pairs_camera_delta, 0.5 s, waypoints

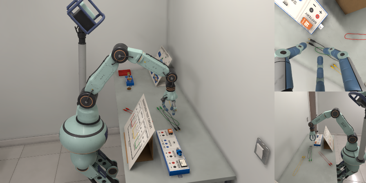R 222 122 1667, 3 88 47, -34 -43 84, 41, tips 0 -50 147, 15 9 147, -15 9 147. Base. Camera 1054, -4 -88 -47

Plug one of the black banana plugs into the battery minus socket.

position x=+30 y=+71 z=+46 rotation rx=+0.1 ry=-2.2 rz=-1.7 grip=-1 index index_x=+0 index_y=+0 index_z=+0 middle middle_x=+0 middle_y=+0 middle_z=+0 | base forward=+0 left=+0 turn_left=+0.0
